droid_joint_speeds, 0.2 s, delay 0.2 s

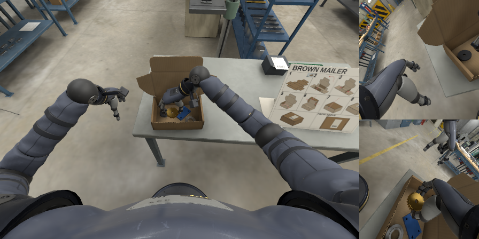R joints 44 15 -51 90 65 -77 -35, 491 36 904, -1 -1 -100, 4 100 -1, 49, tips 15 13 124, 24 77 125, 6 76 125, -10 43 56, -22 42 51. L joints 21 47 -25 124 33 -90 44, 480 263 943, -7 -1 -100, -99 -9 7, 88, tips 15 5 124, 23 -98 126, 7 -98 125, -10 -40 66, -21 -39 60. Torso joints 744. Base. Head 0 59. Camera 119 1 1440, 52 0 -85, 0 -100 0

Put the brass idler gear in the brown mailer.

[-0.15, -0.06, -0.08, -0.32, -0.06, 0.24, -0.29, 0.65, 0.003, -0.004, 0.005, 0.000, 0.000, 0.000, 0.000, 0.000, 0.000, 0.000, 0.000, 0.000, 0.000, 0.000, 0.000, -0.01, 0.01, 0.01, -0.01, 0.01, 0.01, -0.01, 0.08, 0.000, 0.000, 0.000, 0.000, 0.000, 0.000, 0.000, 0.000, 0.000, 0.000, 0.000, 0.000, 0.000, 0.000, 0.000, 0.000, 0.000, 0.000, 0.00, 0.00, 0.00]
